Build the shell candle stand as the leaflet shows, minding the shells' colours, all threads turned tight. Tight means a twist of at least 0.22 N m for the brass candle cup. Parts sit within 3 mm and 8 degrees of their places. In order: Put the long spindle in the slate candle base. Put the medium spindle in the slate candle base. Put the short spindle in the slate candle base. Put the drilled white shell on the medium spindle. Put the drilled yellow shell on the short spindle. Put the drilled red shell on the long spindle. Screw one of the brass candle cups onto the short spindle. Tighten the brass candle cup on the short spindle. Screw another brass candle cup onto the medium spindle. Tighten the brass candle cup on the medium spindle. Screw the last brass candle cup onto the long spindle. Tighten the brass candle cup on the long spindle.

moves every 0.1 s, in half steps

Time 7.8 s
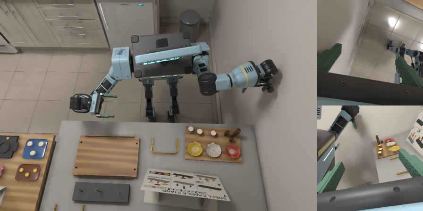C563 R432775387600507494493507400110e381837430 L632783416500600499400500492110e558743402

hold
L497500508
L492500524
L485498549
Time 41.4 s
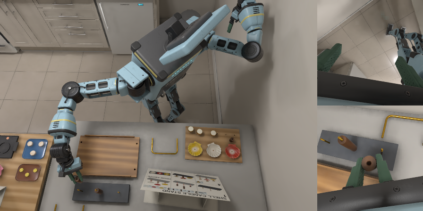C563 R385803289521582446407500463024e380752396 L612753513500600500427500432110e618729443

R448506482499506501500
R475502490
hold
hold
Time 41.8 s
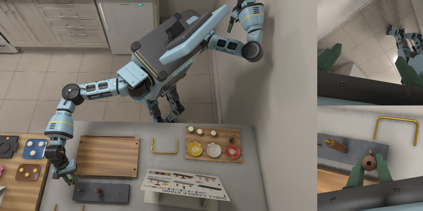C563 R380803288520581446406500465024e381753394 L612753513500600500427500432110e618729443

hold
R503500492
R508500482
R514502468
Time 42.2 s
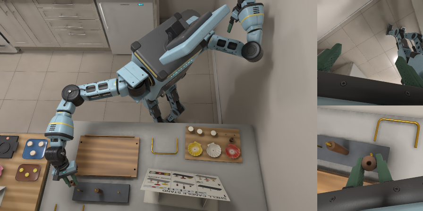C563 R381803285520581446406500465024e381752392 L612753513500600500427500432110e618729443

R516502461e507506461
R513506467
R507510480500500500500
R502512493
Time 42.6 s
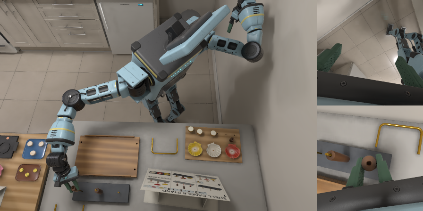C563 R383805279520582446406500465024e382753385 L612753513500600500427500432110e618729443

R500510500
R500512500
R500514500
R500524500
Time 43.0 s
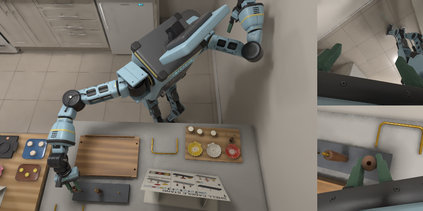C563 R383808279520582446406500465024e382754385 L612753513500600500427500432110e618729443

R500536500
R500550500
R500560500
R500560500e505526493
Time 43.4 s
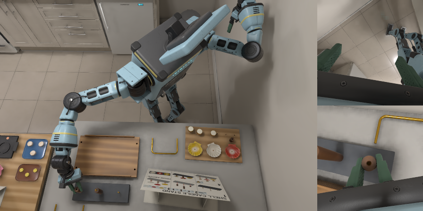C563 R383819279520582446406500465024e383757384 L612753513500600500427500432110e618729443

R500554500e505526493
R501538501
R501522501
R500510500
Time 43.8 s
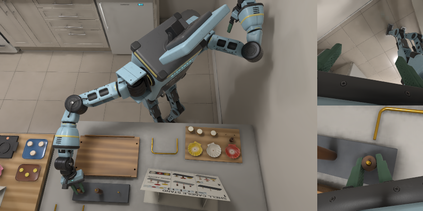C563 R383826279520581446406500465024e384761383 L612753513500600500427500432110e618729443

R500504500
hold
hold
R500502500501500499510
R500502500501500499506
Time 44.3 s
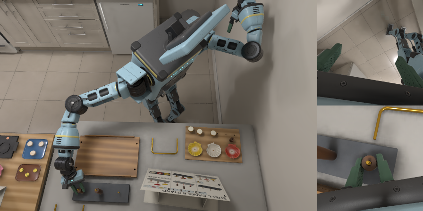C563 R383826279520582446406500465027e384761382 L612753513500600500427500432110e618729443

R500500500500500500500
hold
R500498500500500500517
hold
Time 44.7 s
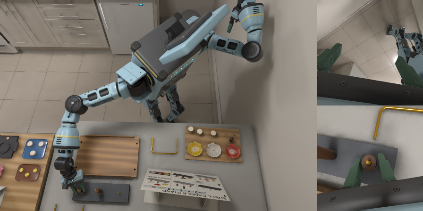C563 R383827279520582446406500465032e384761382 L612753513500600500427500432110e618729443

R500500500
hold
R498492504
R497474508
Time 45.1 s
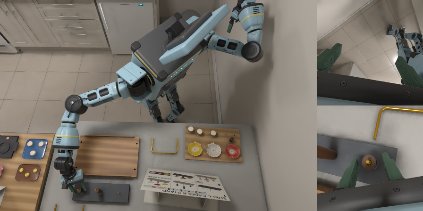C563 R383825279521582446406501465047e384761382 L612753513500600500427500432110e618729443

R495450513
R495424515e490476525
R504410516
R519406512
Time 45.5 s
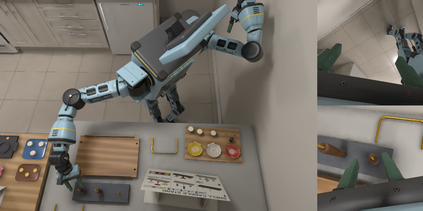C563 R383811282520582446406500465047e382755388 L612753513500600500427500432110e618729443

R545422516
R575450523500502500500e494470532
R596478531499504499500e496476531
R603492533e498476524
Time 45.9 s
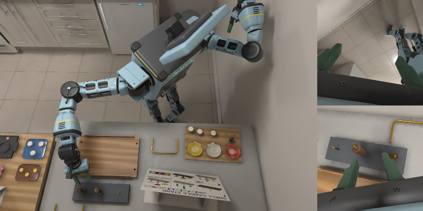C563 R400799288519581445406500467047e381748394 L612753513500600500427500432110e618729443

R605498534499502499500e499474514
R605500534500504500500e501478507
R606500533e501482499
R606500533500502497500e503488489
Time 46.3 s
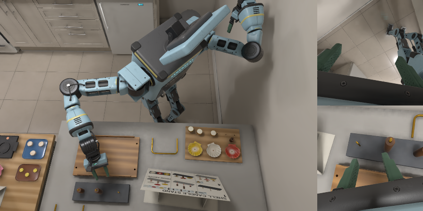C563 R422799295518581444405499469047e381743396 L612753513500600500427500432110e618730443

R605500534500504497500e502496482
R602502534e503502473
R604500524500504500500e508508452
R606502509e516514426
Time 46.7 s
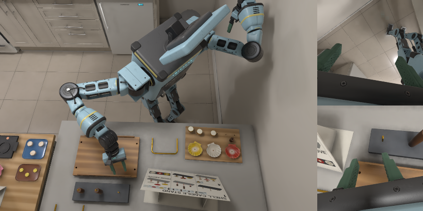C563 R444799301516581443404499472047e382743389 L612753513500600500427500432110e618729443

R606504495500504497500
R607504486
R608504485500504500500
R607504489
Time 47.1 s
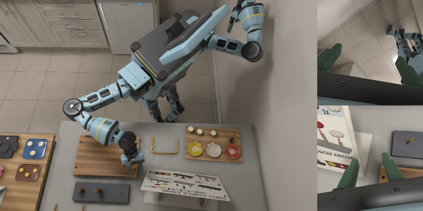C563 R464799299515581443403500474047e389746368 L612753513500600500427500432110e618729443

R609504498500502500503
R607502508500504500500
R608502517
R604502524500502500500
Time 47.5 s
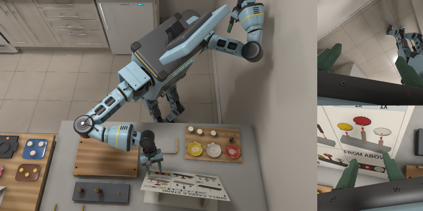C563 R488800300514581442403500477050e405750347 L612753513500600500427500432110e618729443

R603500533500502500500
R600498541499502499500
R597498550499502499500e605512439
R592498559500504500500e610508445
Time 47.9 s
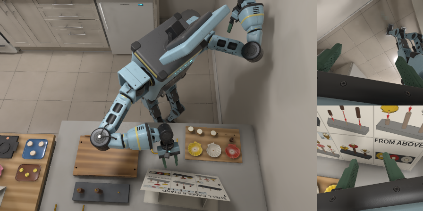C563 R512800310513580442402501479050e425754332 L612753513500600500427500432110e618729443

R586496565e617508456
R582498572500502500500e618510465
R577498576500502500500e620510474
R573496580500504500500e625506483
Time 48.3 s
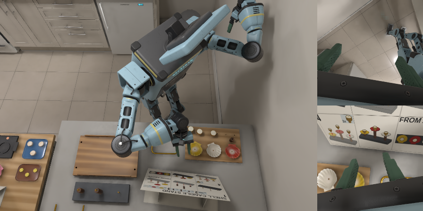C563 R529799326512580441402501481050e450756324 L612753513500600500427500432110e618729443

R578496573500504500500e628486491
R590498553500504500500e629460501
R600498538e625442513
R602502534500504500500e622442524
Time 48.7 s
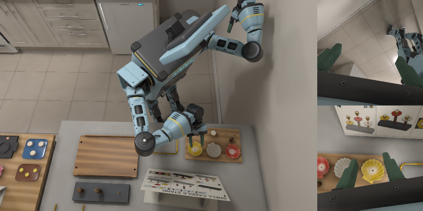C563 R546799336511580441401501483050e478749324 L612753513500600500427500432110e618730443

R603498533500504500500e615462533
R603498533500502500500e605488537
R603500536500502500500e600502544
R603502536499502499500e594506549
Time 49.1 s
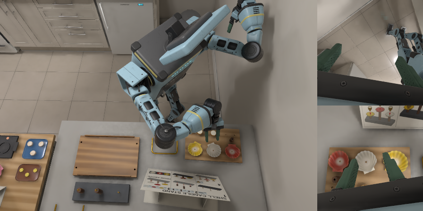C563 R571798345508580440401500487050e502745332 L612753513500600500427500432110e618730443

R603498533499502499500
R602500534500502500500
R605504534501502499500
R603512533500502497500
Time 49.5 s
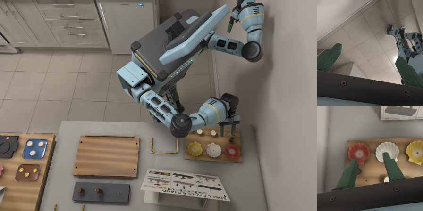C563 R593799352507580440401500489050e520746346 L612753513500600500427500432110e618729443

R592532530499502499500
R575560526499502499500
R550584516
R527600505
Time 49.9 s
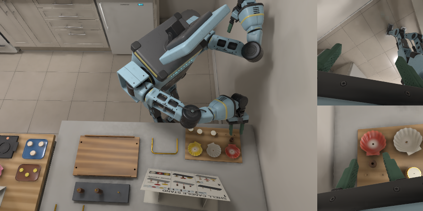C563 R607813357506580440400500491050e533754361 L612753513500600500427500432110e618729443

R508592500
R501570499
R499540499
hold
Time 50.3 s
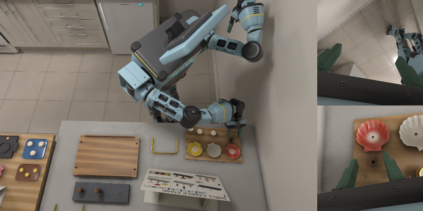C563 R608825357506580440400501491050e534763364 L612753513500600500427500432110e618729443

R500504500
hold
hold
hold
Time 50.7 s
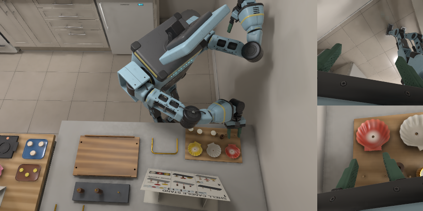C563 R608825357507580440400501490050e534763364 L612753513500600500427500432110e618729443

hold
R497500500500494500500
R494500500500488500500
R492500500500478500500
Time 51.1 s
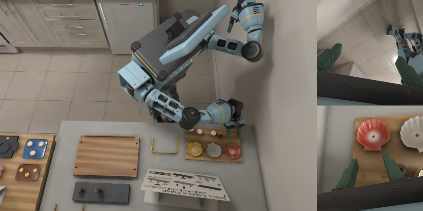C563 R607825357509579440401501486050e533763362 L612753513500600500427500432110e618729443

R490500501500470500500
R487500501499466501500
R486500502500464503500
R487502504501464501500
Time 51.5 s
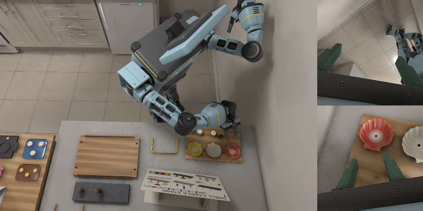C563 R605825358524579444409500459050e527761354 L612753513500600500427500432110e618729443

R487500504500464500500
R486500505500464500500e469482463
R486500505500464500500e469482466
R486500505501464501500
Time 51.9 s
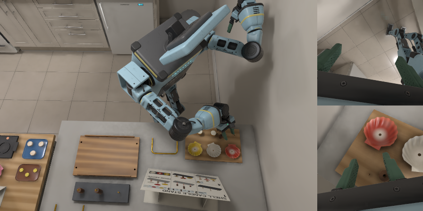C563 R602825359539579453423500436050e520757346 L612753513500600500427500432110e618730443

R487500504501464501500
R487502504500464500500
R486502505500464500500
R484500506501464501500
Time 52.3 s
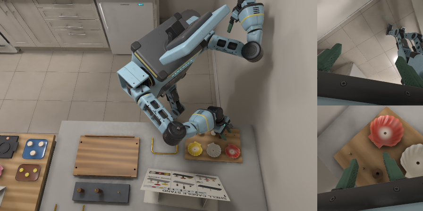C563 R599825360549579464443499418050e513756339 L612753513500600500427500432110e618729443

R484500506501464501500
R486500505500464500500e466484477
R486500505500464500500e467482479
R484500506500464500500e468484480
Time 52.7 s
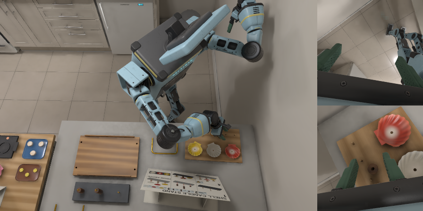C563 R596825361557579479467498406050e506753334 L612753513500600500427500432110e618729443

R484500506501468501500
R487500504501476501500
R493498504501484499500
R496500501501490499500
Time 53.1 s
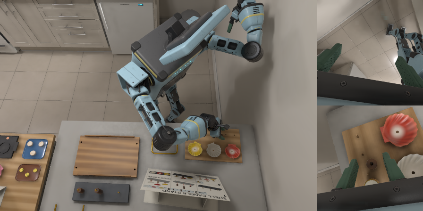C563 R593825362560580489483499402050e501751332 L612753513500600500427500432110e618729443

R500502500500496500500
hold
hold
R501512501
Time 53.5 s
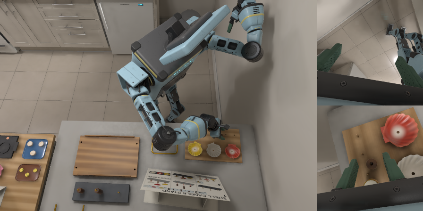C563 R594825362559580489484499401050e500751331 L612753513500600500427500432110e618729443

R503526500
R504542502
R504548502e511530509
R503542500
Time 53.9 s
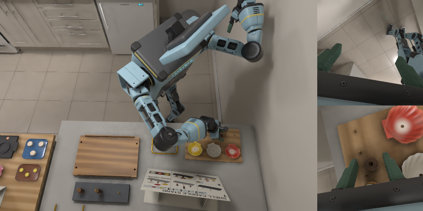C563 R594833362559580489484499401050e502756333 L612753513500600500427500432110e618729443

R501528499500502500500
R499518501
R500504500500500500500
hold
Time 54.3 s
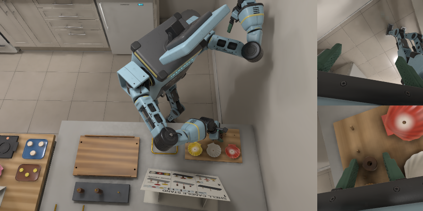C563 R594837362559580489483499401050e503759333 L612753513500600500427500432110e618729443

R500500500500500500494
hold
R500500500
R500498500500500500494
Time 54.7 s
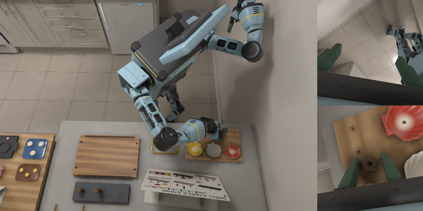C563 R594837362559580489483499401039e502759333 L612753513500600500427500432110e618729443

hold
R500500500500500500494
hold
R500500500500500500494
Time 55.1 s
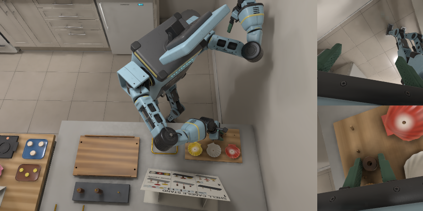C563 R594837362559580489483499401027e502759333 L612753513500600500427500432110e618729443

hold
R500500500500500500494
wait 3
R500500500500500500494
hold
hold
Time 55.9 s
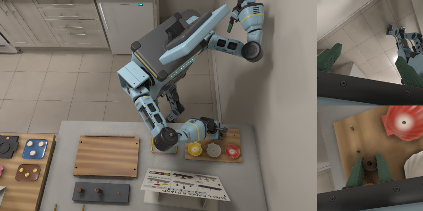C563 R594837362559580489483499401025e502759333 L612753513500600500427500432110e618729443

R500484500
R500462500
R497432497500502500500e493448493
R487414495501506501500e485434489
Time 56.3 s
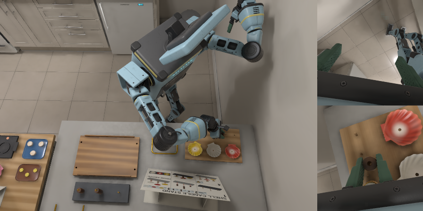C563 R594827362559580488482499402025e502754332 L612753513500600500427500432110e618729443

R472406485501516501500e471436486
R456408475500526500500e460442485
R446410468500530500500e451444485
R438418465500530500500e447448486
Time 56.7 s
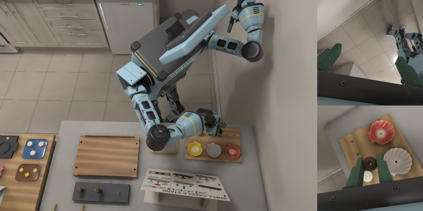C563 R584807356556580478464500407025e493741329 L612753513500600500427500432110e618729443

R427432461500530503500e437458485
R416448455500530503500e427468485
R409464451500528500500e417480486
R405482449500526500500e410492488
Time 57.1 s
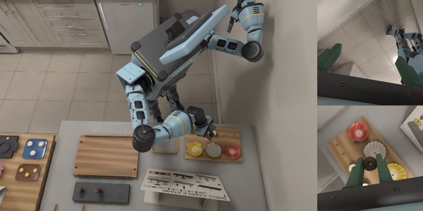C563 R566797347551580467446500416025e477733326 L612753513500600500427500432110e618729443

R402496449499524501500e406506489
R403500445499524501500e403508494
R409504437501524501500e400510500
R418500426500522500500e401514507
